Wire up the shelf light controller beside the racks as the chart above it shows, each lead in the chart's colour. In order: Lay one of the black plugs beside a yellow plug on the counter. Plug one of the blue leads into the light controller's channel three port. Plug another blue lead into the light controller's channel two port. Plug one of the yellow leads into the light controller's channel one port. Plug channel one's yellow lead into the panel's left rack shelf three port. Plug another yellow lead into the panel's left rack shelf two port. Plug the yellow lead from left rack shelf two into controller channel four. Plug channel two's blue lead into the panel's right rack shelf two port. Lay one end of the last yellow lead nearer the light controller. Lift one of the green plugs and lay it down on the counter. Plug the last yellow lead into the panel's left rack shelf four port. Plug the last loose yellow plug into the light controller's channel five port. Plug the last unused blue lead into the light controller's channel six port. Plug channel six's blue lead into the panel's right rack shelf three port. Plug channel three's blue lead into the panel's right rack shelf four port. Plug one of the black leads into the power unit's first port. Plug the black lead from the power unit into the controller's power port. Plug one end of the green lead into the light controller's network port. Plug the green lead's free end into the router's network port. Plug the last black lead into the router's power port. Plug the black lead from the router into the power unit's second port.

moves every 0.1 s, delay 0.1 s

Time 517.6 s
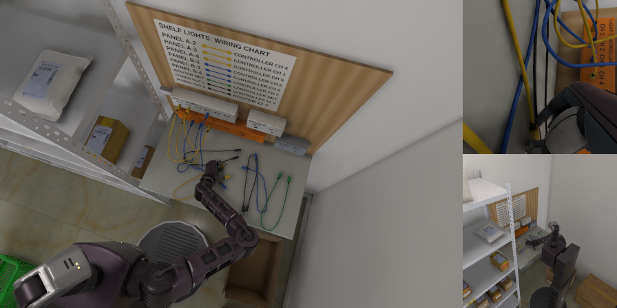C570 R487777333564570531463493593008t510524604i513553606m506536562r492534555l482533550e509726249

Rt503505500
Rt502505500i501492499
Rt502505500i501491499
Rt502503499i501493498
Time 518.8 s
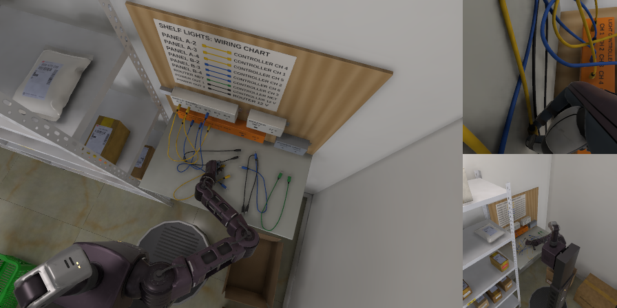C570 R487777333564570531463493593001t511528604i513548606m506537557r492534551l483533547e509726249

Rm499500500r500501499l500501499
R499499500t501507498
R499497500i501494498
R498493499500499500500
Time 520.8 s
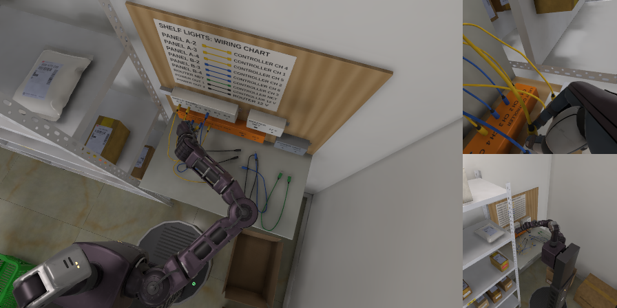C570 R463720357546570554416516551002t511528604i513548606m506537557r492535550l482534546e506690271

R498516537497485497500t501510497i502489496m500501498
R501511524498489498500m500500498r500501498
R501504510499494499500m500501498l500501499
R500502503
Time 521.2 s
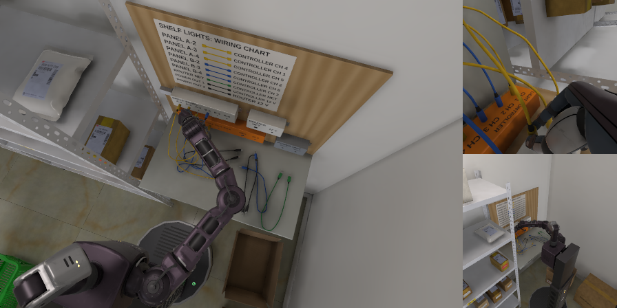C570 R462725371538572559408521533002t511528604i514547606m506537555r492536549l482534545e497691280

Rt501508498i501491497
R499500499t501506498i501494498m500499501
Rm500499502r500499501l501499501
R499499500500501500500t501508498i501493498
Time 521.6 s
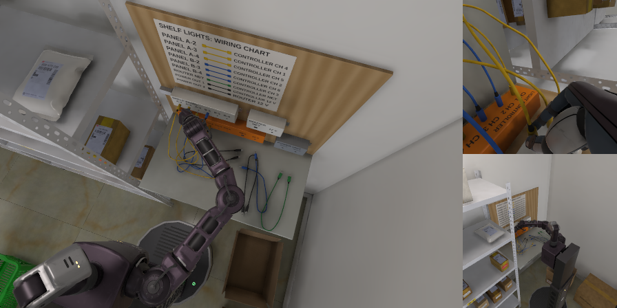C570 R462725371537572559408521533002t511527604i513547606m506537554r492536548l482535544e496692281

R499499501499503500500
R499499502499504500500i501492498
R499500502
hold
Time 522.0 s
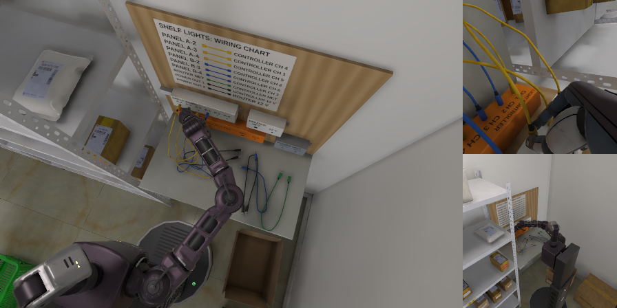C570 R462725372539572557409521536002t511528604i513548607m506537556r492535549l482534545e496692281

R499499501
R500499502500499500500
R500499502
R500499502499498500500
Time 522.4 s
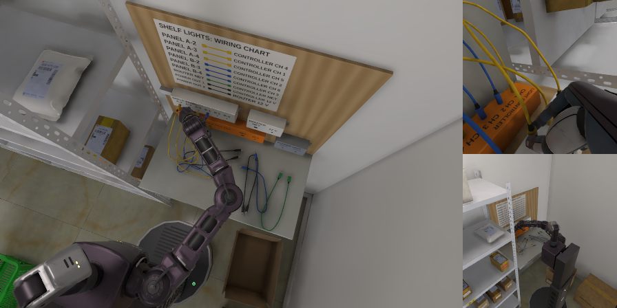C570 R463725373539572557409521535002t511528604i513548607m506537556r492535549l482534545e495692282

R500499502499497500500
R501499503499497500500
R501500503500497500500t501509498i501491497
R500500503500497500500t501510497i502490496m500500499r499501499l500501499
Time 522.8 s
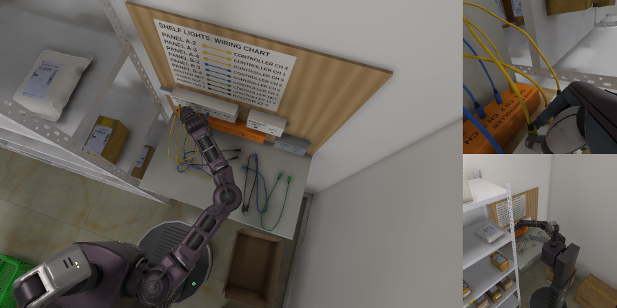C570 R463725374537573558408521532002t512528605i513548607m506537556r492535549l482534545e494692283

Rt501511497i502488496m500500498
Rt500513496i502487496r500501498
Rt500514495i502486495m500501498l500501499
Rt500515495i502484494
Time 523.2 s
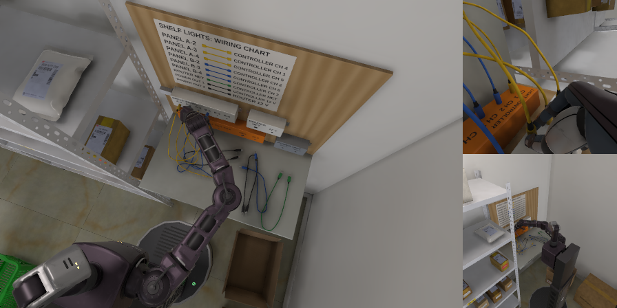C570 R463725374535573558407521530001t512528605i514547606m506537554r492536548l482535544e494692283

R500501502t500518493i503482492
R501500503t501523490i504477489
R502500505500499500500
R503500507499496500500t501523490
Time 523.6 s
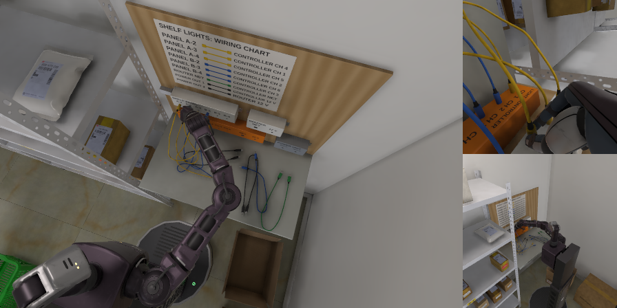C570 R463725374535573558407521530001t512529604i514547606m506538553r492536547l482535543e494692283

R503501507498494500500t502522491
R504500508498492500500i503476488
R504501510499491500500
R505502512499493501500
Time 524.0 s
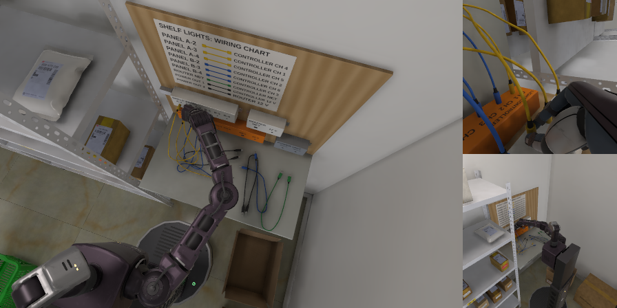C570 R464725376529575559404521521001t514530604i515547606m506538553r492536547l482535543e492693285

R505502512499495501500
hold
R503502507501500499500t499521491
R501503505502507499500
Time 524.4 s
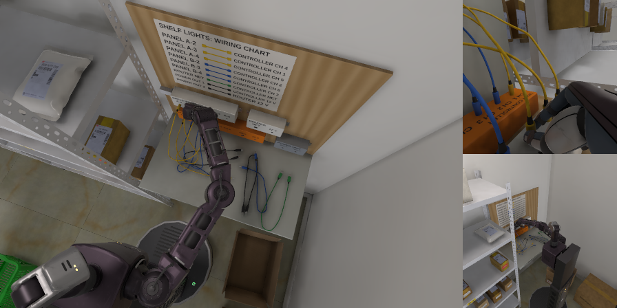C570 R465724377525576560403520514000t516531604i514548606m506538553r492536547l482535543e489693287

R498503502503513498500e510493493
R497502499503516498500
R496502497503514499500
R497501497502509500500
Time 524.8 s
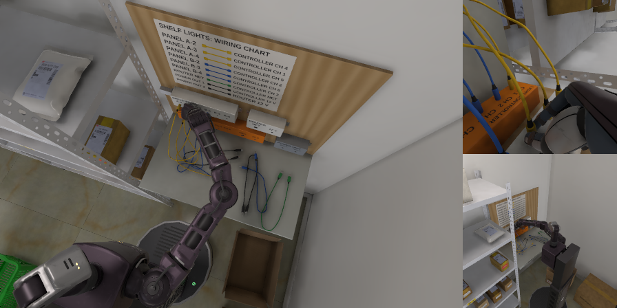C570 R464725377536573558407522530000t514530604i514548606m506538553r492536547l482535543e491691285

R497501498t502518493i503478490
Rt503512496i502485494m500500499l500500499
Rt503510497i501487495
Rt504513495i502485494
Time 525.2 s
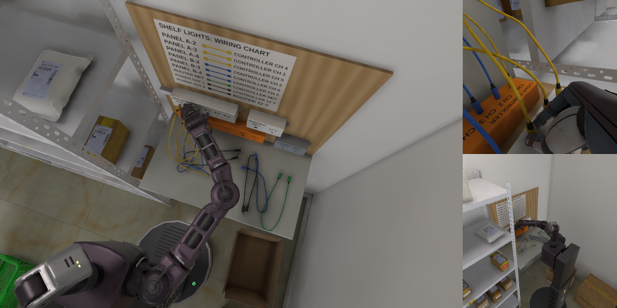C570 R464725376539573557409521536001t512529604i513547606m506538553r492536547l482535543e493690284

Rt504512496i502488496
Rt502506498i501494498
Rt499500500i499500500
Rt500498500i500502500
Rt500496500i499504500
Rt501492500i499510499m500500502r500500501l500500501
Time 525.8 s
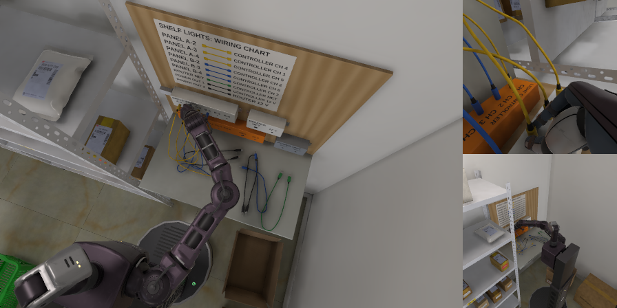C570 R464725376539573557409521536005t512526605i513549606m506538552r492536547l482535542e493690284

Rm500500504r500499504l500499502
Rt501498500i500505499m500499504r500499503l501498505
Rt500501500m500499506r500498505l500499503
R498496498m500500503r500500503l500499505
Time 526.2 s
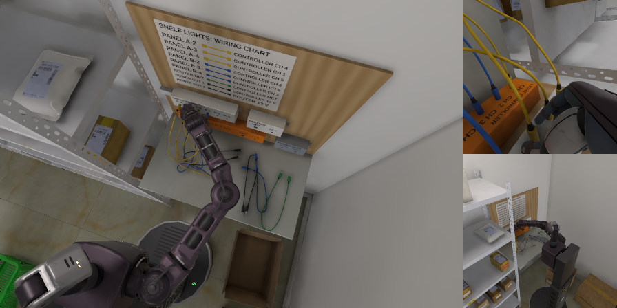C570 R464725376539573557409521536014t513520605i513557605m506537556r492535550l482534546e493690284

R496491495m500500502r499500503
R494487490501503500500m500500502r500500503l501499503
R492485483501507501500r500500502
R491484470501512501500
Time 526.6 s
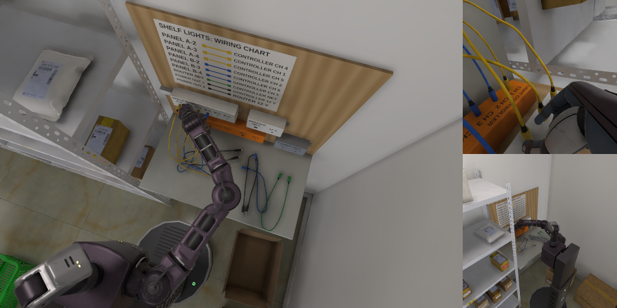C570 R462722374540572556410521538013t513521605i513557605m506537560r492534555l482533550e494689283

R491483454502516502500m499500502r500500501
R494485442502519503500
R498490436502519503500
R503498436502518503500m500500501
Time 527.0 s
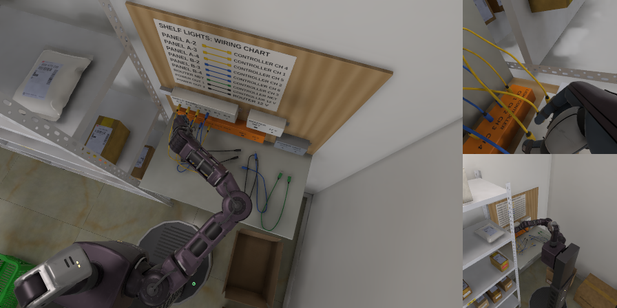C570 R460716355549572548420516558013t513522605i513557605m505537562r492534556l482533550e502684275

R508505436502518502500e522489470
R513513440502519502500e517480471
R518522444501520502500e516478471
R524532452501520503500e512484474
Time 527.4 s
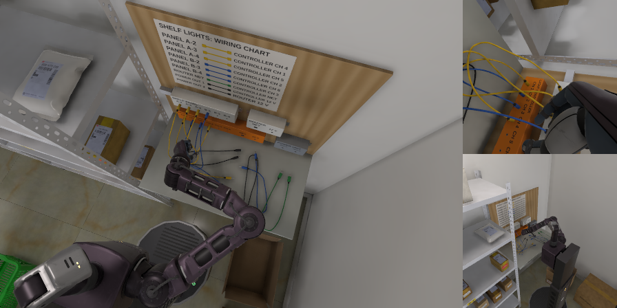C570 R464719330558572538436511576013t513522605i513557605m505537562r492534556l482533550e510680263

R529540461501520503500e510491479
R532547472501520503500e507499487
R534551484501519502500e507514493
R534553494501519502500e505529498
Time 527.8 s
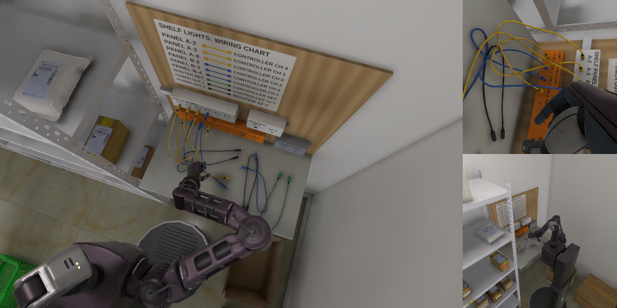C570 R476736315563574523459506591013t513522605i513557605m505537562r492534556l482533550e514676255

R533555502502519502500e505534501
R532555509502519503500e499535507
R530556514502520503500
R523547514503519502500
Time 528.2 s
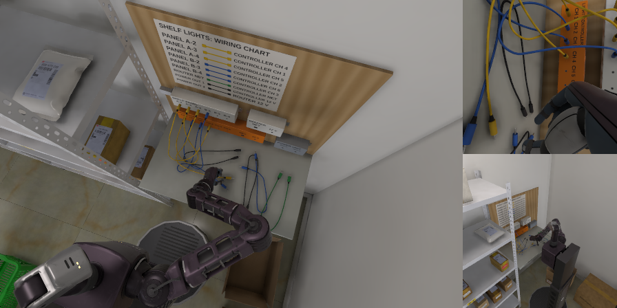C570 R490758316564576508484503599013t513522605i513557605m505537562r492534556l482533550e515689256

R513532510503516502500
R505516506502511501500
hold
R499501500500501500500
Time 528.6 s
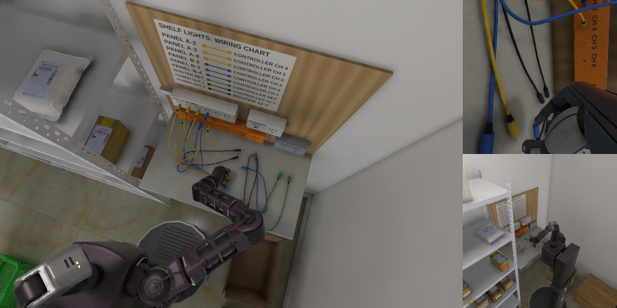C570 R495769319563577498504500600013t513522605i513557605m505537562r492534556l482533550e512698260

hold
hold
R496507500504499500500e499505501
R495515500507499501500e498511501
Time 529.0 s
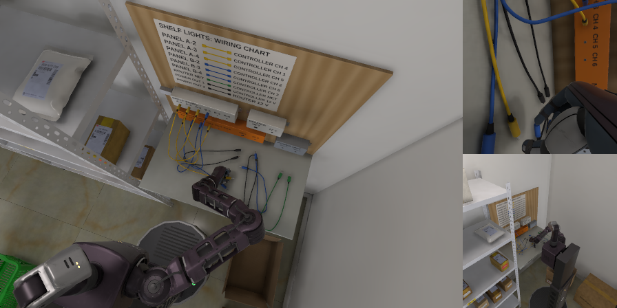C570 R495770319563578498504500600013t513522605i513557605m505537562r492534556l482533550e512699261

R495517500506499500500
R498513500
R499510500
R499508500
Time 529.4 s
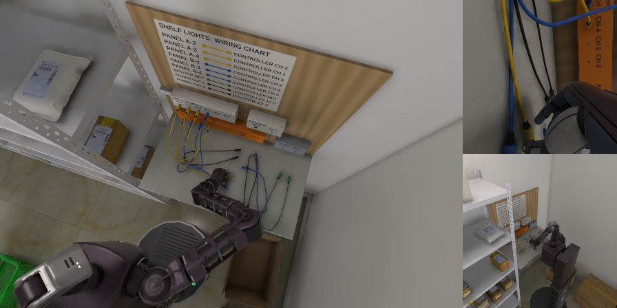C570 R494776319563578503503493600013t513522605i513557605m505537562r492534556l482533550e511703262

hold
R499502499
Rt503500500
hold
Rt504500500
hold
R500502500
Rt503504500i500496500
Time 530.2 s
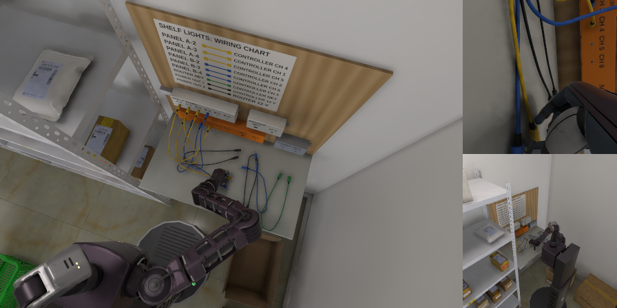C570 R494777319563577504503493600012t510522604i513557605m505537562r492534556l482533550e510704262

Rt502504500
Ri500496500
Rt502504500i500495500
Rt503504500
